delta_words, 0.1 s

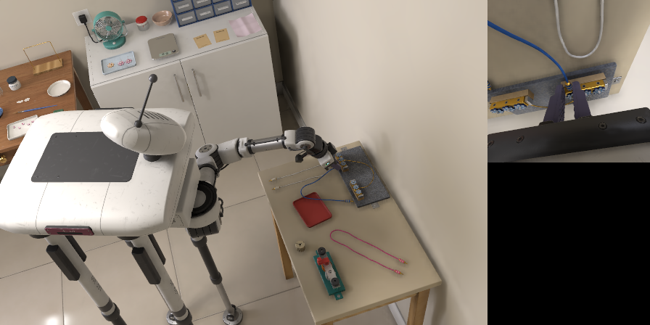R 101 1576 1327, 46 88 13, -26 -1 97, 14. Base. Camera 1623, -12 75 66, 99 16 0

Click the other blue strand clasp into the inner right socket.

R left 10 up 17 near 10 cw 1 tipleft 1 open 26 B500500500
